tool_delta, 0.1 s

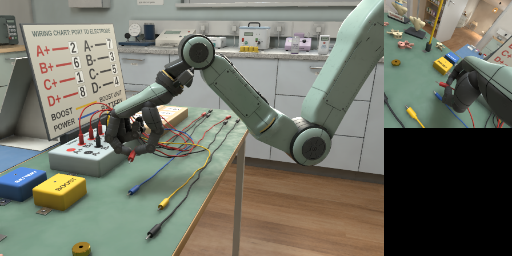R -126 278 667, -5 98 -18, -100 -4 6, 0, tips 21 43 128, 25 66 131, 8 54 76, -14 51 67. Base. Camera 1084, 0 30 95, 100 -1 0

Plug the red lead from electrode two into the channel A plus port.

R486533464495472490500t502510496i502490495m500499501r500500500 B500500500
